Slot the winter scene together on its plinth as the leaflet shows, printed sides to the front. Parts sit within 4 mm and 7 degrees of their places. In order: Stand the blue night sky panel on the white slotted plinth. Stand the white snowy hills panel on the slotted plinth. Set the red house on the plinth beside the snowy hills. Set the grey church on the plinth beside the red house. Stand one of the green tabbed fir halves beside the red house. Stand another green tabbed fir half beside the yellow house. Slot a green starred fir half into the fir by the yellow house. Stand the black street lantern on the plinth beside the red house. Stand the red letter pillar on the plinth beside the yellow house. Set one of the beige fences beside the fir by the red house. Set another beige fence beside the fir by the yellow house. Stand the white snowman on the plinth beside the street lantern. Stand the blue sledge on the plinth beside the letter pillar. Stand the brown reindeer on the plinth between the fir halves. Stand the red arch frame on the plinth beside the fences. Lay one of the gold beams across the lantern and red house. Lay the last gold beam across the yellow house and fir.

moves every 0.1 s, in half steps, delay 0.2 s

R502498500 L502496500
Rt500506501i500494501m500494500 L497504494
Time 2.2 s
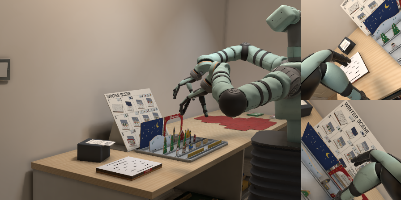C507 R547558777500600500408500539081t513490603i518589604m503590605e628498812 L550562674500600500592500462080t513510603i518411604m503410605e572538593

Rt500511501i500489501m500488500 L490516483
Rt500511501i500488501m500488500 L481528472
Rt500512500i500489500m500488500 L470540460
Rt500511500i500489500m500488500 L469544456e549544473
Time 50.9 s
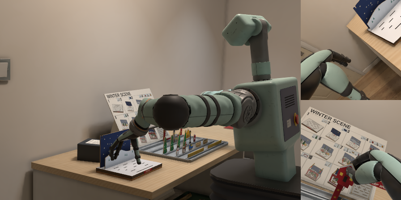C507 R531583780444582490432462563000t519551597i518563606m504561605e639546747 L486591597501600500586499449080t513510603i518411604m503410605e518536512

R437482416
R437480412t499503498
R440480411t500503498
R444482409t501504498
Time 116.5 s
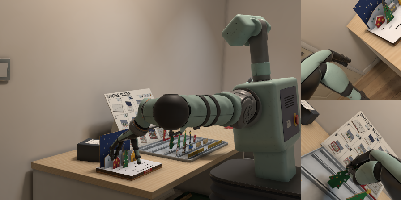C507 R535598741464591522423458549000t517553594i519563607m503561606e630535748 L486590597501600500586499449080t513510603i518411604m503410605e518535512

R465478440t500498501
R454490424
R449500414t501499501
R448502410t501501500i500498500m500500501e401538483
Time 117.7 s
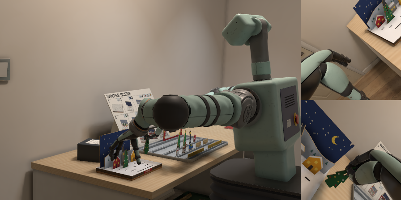C507 R503595689465591522423458548000t517551596i519562607m504561606e579552729 L486591597501600500586499449080t513510603i518411604m503410605e518536512

R465506436e452518442
R477512457e471514458
R489516475e485512476
R497510490
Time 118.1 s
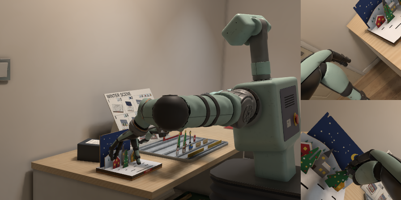C507 R495598675465591522423458548000t517551596i519562607m504561606e568557717 L486591597501600500586499449080t513510603i518411604m503410605e518536512

hold
hold
R502496500
hold
R502496500504498498500
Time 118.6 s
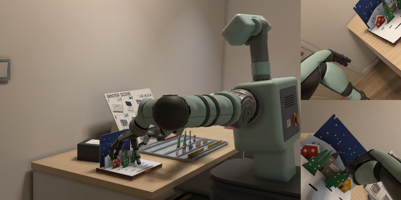C507 R494599673465591522423458548000t517551596i519562607m504561606e567558715 L486591597501600500586499449080t513510603i518411604m503410605e518535512

R504496502509494495500
R504496502509494493500
R502496500509496493500
R502496500509496495500
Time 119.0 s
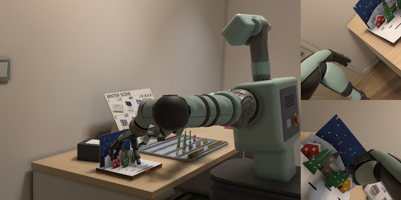C507 R494599673467591525420459544000t517551596i519562607m504561606e566556715 L486591597501600500586499449080t513510603i518411604m503410605e518535512

R502498500507496495500
R502498500507496495500
R504496500506496497500
R504496500504496496500
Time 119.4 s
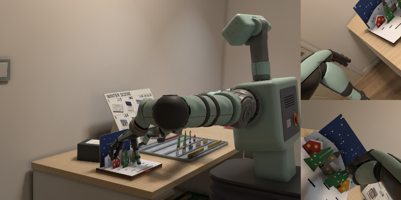C507 R494599674470591530417460539000t517551596i519562607m504561606e565555715 L486591597501600500586499449080t513510603i518411604m503410605e518535512

R502498500504498496500
hold
hold
hold
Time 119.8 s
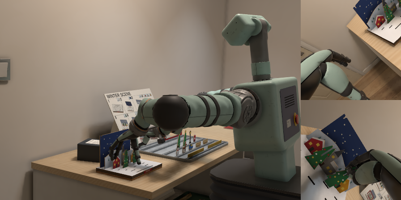C507 R494600674472590532415461536000t517551596i519562607m504561606e565555714 L486591597501600500586499449080t513510603i518411604m503410605e518535512

hold
R504496502
hold
R504496502
hold
R504496500
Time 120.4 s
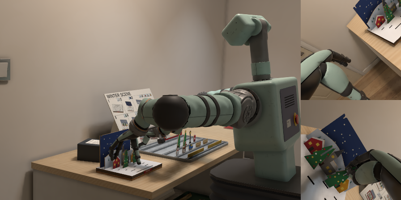C507 R494599674472590532416460536000t517551596i519562607m504561606e565555714 L486591597501600500586499449080t513510603i518411604m503410605e518535512

hold
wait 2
R502500498
hold
R504500500500498502500
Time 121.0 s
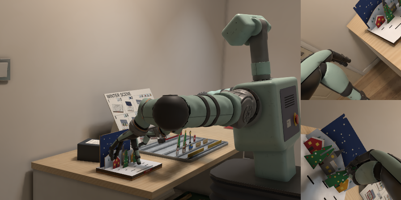C507 R494600674472590532416460536000t517551596i519562607m504561606e565555714 L486591597501600500586499449080t513510603i518411604m503410605e518535512

R504502500
R504502500500500500500
R502504500
R502504500
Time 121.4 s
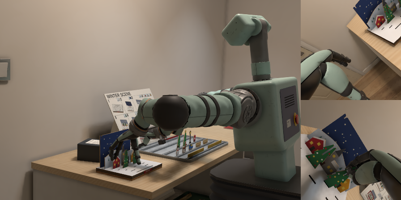C507 R494600674471590532416460535000t517551596i519562607m504561606e565555715 L486591597501600500586499449080t513510603i518411604m503410605e518535512

Re496494498
hold
hold
R502502500
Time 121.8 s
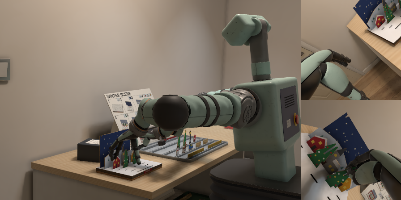C507 R494601674471590532415460535000t517551596i519562607m504561606e565555714 L486591597501600500586499449080t513510603i518411604m503410605e518535512

R502506500
R502508502
R504508502
hold
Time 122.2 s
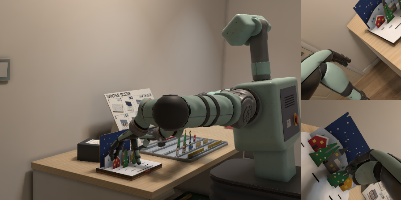C507 R494603674471590532415460535000t517551596i519562607m504561606e565556714 L486591597501600500586499449080t513510603i518411604m503410605e518535512

hold
hold
Rt501494504i499502500m500502500
hold
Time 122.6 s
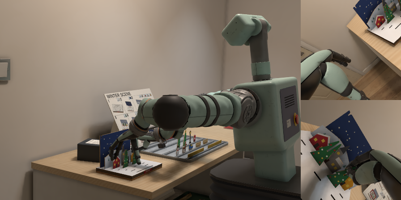C507 R494604674471590532415460535000t517551596i519562607m504561606e565556714 L486591597501600500586499449080t513510603i518411604m503410605e518535512

Rt501494504
Rt500496502i499502500m500502500
Rt499499500
hold
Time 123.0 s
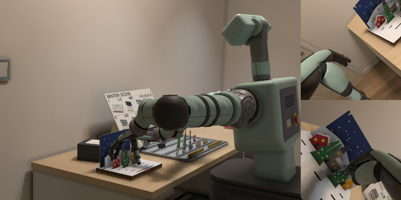C507 R494604674471590532415460536007t518545600i517565607m504565606e565556714 L486591597501600500586499449080t513510603i518411604m503410605e518535512

Ri500502500m500501500
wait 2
R502478500i501502500
R502458500
R507448507
R514446518e507468523
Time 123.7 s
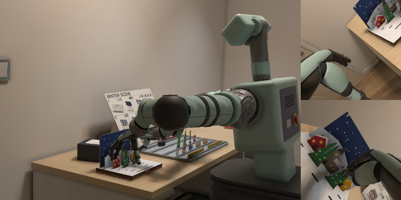C507 R494600674471590532416460536008t517545600i518567607m504565606e565555715 L486591597501600500586499449080t513510603i518411604m503410605e518535512

R526458539e522470539
R538474557498502502500e540480553
R546488574496502502500e556484561
R553496583496504502500e567484564
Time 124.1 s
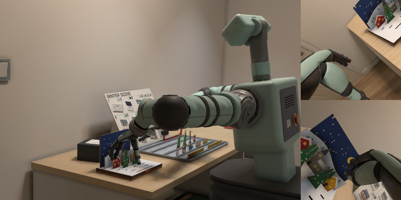C507 R498592680471590532416460536009t517545600i518568607m504565606e568550720 L486591597501600500586499449080t513510603i518411604m503410605e518535512

R555498585496504504500e576486561
R555498585496504504500e582482558
R555500585496504502500e585480552
R555498585496504504500e588478544
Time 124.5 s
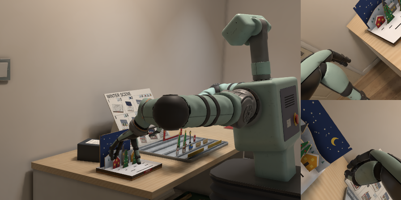C507 R509591698469590529417459539009t517545600i518568607m504565606e583546734 L486590597501600500586499449080t513510603i518411604m503410605e518535512

R553498585496504504500e590476536
R553498585496504504500e591472529
R555500585496504504500e594470523
R555498585496504504500e591470514
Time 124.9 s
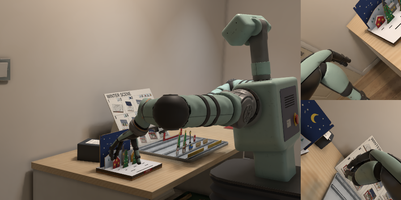C507 R522591719467591527420458543009t517545600i518568607m504565606e608539746 L486590597501600500586499449080t513510603i518411604m503410605e518535512

R555498585496504504500e592468508
R553498585
R553498583498502502500
R553498581496504504500
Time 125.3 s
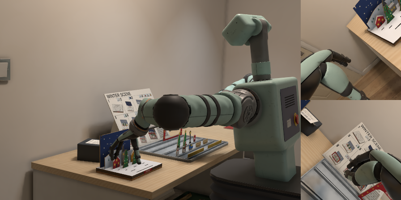C507 R532592735466591525422458546009t517545600i518568607m504565606e624534748 L486590597501600500586499449080t513510603i518411604m503410605e518535512

R548500572
R539504561498502502500
R526510541
R515514524
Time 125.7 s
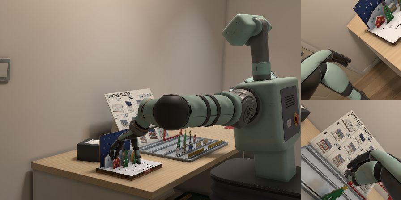C507 R544592753464591523423458548009t517545600i518568607m504565606e642528746 L486590597501600500586499449080t513510603i518411604m503410605e518536512

R507508509
hold
hold
hold
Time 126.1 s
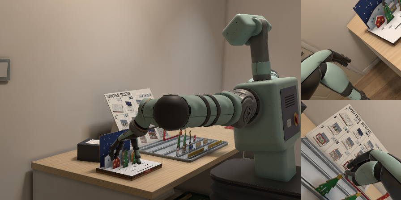C507 R546595757464591523424458549009t517545600i518568607m504565606e643528745 L486590597501600500586499449080t513510603i518411604m503410605e518536512

R502498498
hold
Re506516503
Re510526501
Re512530499 Le496500502
Re512530499
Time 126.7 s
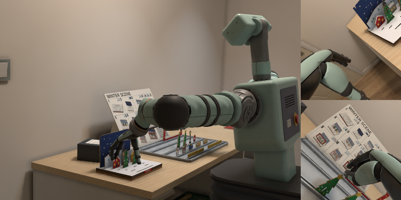C507 R546595757465591523424458549009t517545600i518568607m504565606e645531745 L486590597501600500586499449080t513510603i518411604m503410605e518535512

Re514534498 Le500504498
R500498498e512542497
Re515544496
Re517554494
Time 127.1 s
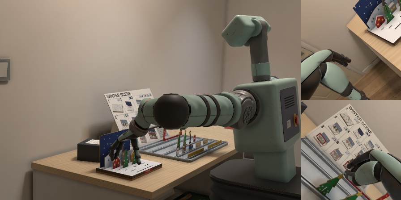C507 R545594757465591523424458549009t517545600i518568607m504565606e648538745 L486590597501600500586499449080t513510603i518411604m503410605e518535512

Re515544494
R502498502
hold
hold
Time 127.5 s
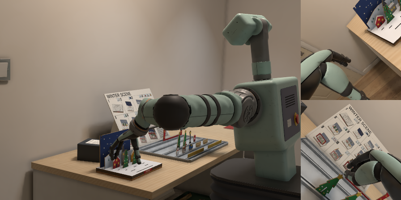C507 R546595757465591523424458549009t517545600i518568607m504565606e651545744 L486590597501600500586499449080t513510603i518411604m503410605e518536512

R503498494
R505502493500498500500
R504504496
R502506498
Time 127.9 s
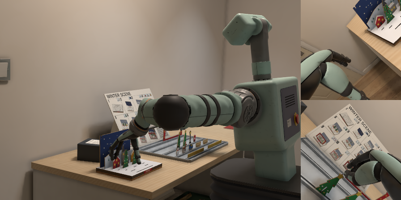C507 R546595756464591523423458548009t517545600i518568607m504565606e651546744 L486590597501600500586499449080t513510603i518411604m503410605e518536512

R502514498
R502520498
R502520498
R502518498
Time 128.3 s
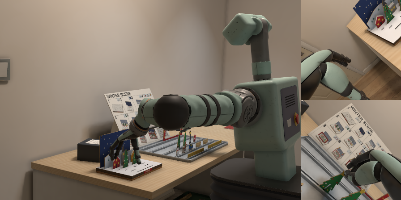C507 R546599756464591523423458548009t517545600i518568607m504565606e651548743 L486591597501600500586499449080t513510603i518411604m503410605e518536512

R502510500
hold
R500498498
hold
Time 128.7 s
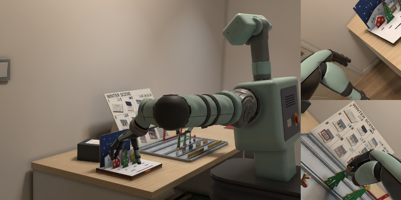C507 R546602756464591522423458548009t517545600i518568607m504565606e651551743 L486590597501600500586499449080t513510603i518411604m503410605e518536512

Rt501505497i500499500m500497500
Ri500496500
hold
Rt500504498m500498500
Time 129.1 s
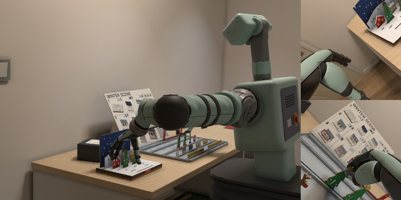C507 R546602756464591522423458548006t518547599i518567607m504564606e651551743 L486590597501600500586499449080t513510603i518411604m503410605e518536512

Rt500503498
Rt500502498i500499500
hold
hold
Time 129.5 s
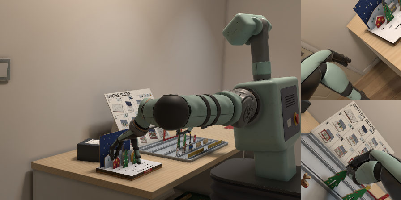C507 R546602756464591522423458548000t518552596i518564607m504561606e651551743 L486590597501600500586499449080t513510603i518411604m503410605e518536512

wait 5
R500498498
hold
hold
R502496498
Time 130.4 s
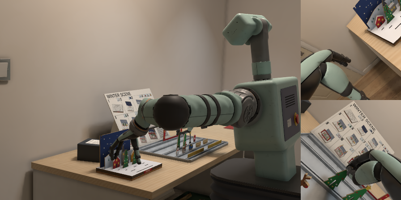C507 R546602756464591523423458548000t518552595i518564607m504561606e651551743 L486590597501600500586499449080t513510603i518411604m503410605e518536512

R502492498
R502476498
R500456498
R497442492500498502500
R490440479500494500500
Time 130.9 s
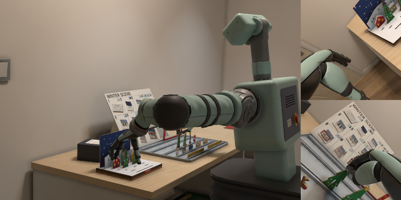C507 R546599756464591522423458548000t518552595i518563607m504561606e651548743 L486590597501600500586499449080t513510603i518411604m503410605e518536512

R476452459500488500500
R463466439500480500500
R456476429500472500500
R452480424500466500500
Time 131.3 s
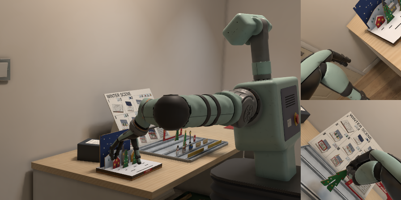C507 R542588749463591520420458543000t518552595i518563607m504561606e648544745 L486590597501600500586499449080t513510603i518411604m503410605e518536512

R454482424500464502500
R456482429500462502500
R459484435500462500500
R461484439498462500500e455490507
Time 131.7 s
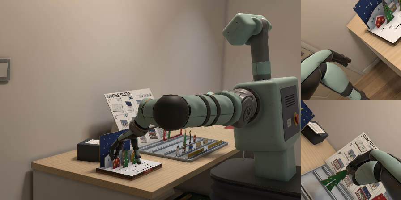C507 R531584733459591511412458521000t518552595i518563607m504561606e639547746 L486591597501600500586499449080t513510603i518411604m503410605e518536512

R460484441498462502500e453486507
R462486441500464502500
R462486443500464500500
R462484443498462500500
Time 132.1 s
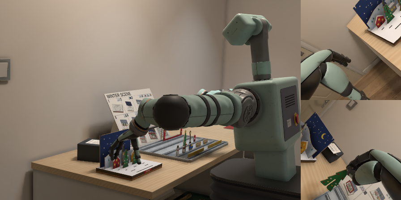C507 R522582719458591498410458496000t518552595i518563607m504561606e629546748 L486591597501600500586499449080t513510603i518411604m503410605e518535512

R462484445498462500500
R460484445500464500500
R458484443500464502500
R458486443500464500500
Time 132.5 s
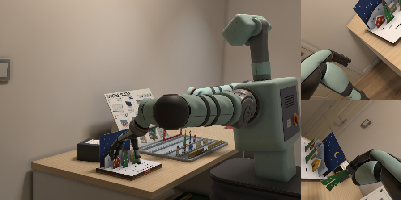C507 R514579708460591488413458474000t518552595i518563607m504561606e619541748 L486590597501600500586499449080t513510603i518411604m503410605e518535512

R458486441500464500500
R457484437500464502500
R453482432500464502500
R452482428500464500500
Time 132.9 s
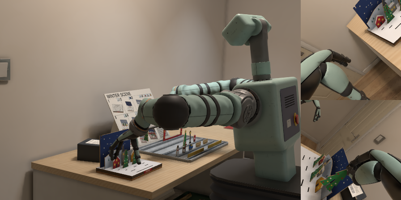C507 R503576693465591476425458448000t518552595i518563607m504561606e600542743 L486591597501600500586499449080t513510603i518411604m503410605e518535512

R448484424500464500500
R447488421500468502500
R454494428500474502500
R462504441500482500500
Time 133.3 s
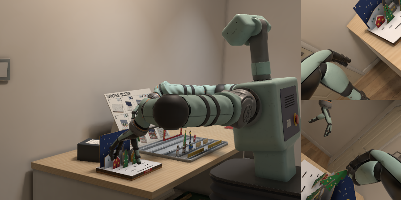C507 R491574676473591468443458430000t518552595i518563607m504561606e580549732 L486591597501600500586499449080t513510603i518411604m503410605e518535512

R478514463500490500500
R492520483500496502500
R498512496
R502502500
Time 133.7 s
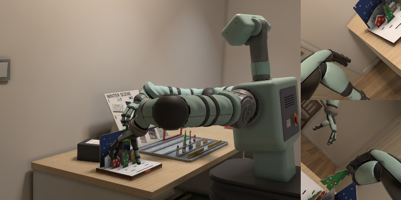C507 R484576665478591464452458423000t518552595i518563607m504561606e572552723 L486591597501600500586499449080t513510603i518411604m503410605e518535512

hold
hold
hold
hold
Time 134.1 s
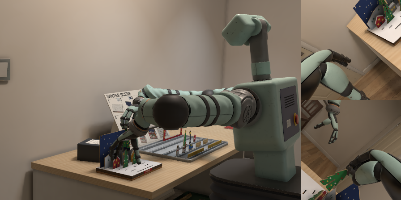C507 R484577665477591464452458423000t518552595i518563607m504561606e571553723 L486591597501600500586499449080t513510603i518411604m503410605e518535512

hold
R506496503
hold
hold
hold
